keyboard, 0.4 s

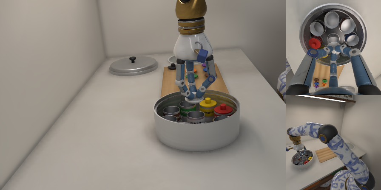R 99 282 697, 1 100 0, -90 1 43, 8, tips 0 -10 146, 11 7 146, -12 7 146. Base. Camera 388, -4 37 93, 99 10 0

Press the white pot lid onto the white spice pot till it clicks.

> d2 f27 x8
